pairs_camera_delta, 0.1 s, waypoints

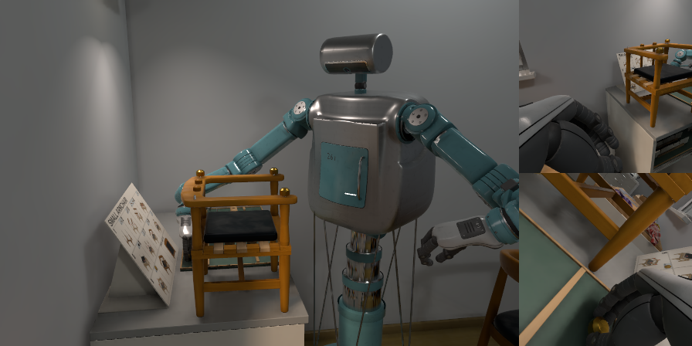R -243 287 1485, 1 98 22, 8 22 -97, 18, tips 16 30 125, 24 63 125, 6 64 126. L 348 166 844, -9 65 76, 100 4 8, 8, tips 15 -35 124, 24 -58 125, 6 -59 125. Base. Camera 1387, -1 -98 -22

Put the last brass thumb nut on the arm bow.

R: position x=-2 y=-52 z=-8 rotation rx=-0.3 ry=+0.2 rz=+0.2 grip=-15 thumb thumb_x=+1 thumb_y=+9 thumb_z=-2 index index_x=-1 index_y=-4 index_z=-1 middle middle_x=+0 middle_y=-6 middle_z=-2 | L: position x=+0 y=+0 z=+0 rotation rx=+0.0 ry=-0.3 rz=-0.3 thumb thumb_x=+0 thumb_y=+0 thumb_z=-1 index index_x=+0 index_y=+0 index_z=+0 middle middle_x=+0 middle_y=+0 middle_z=-1 | base forward=+0 left=+0 turn_left=+0.0
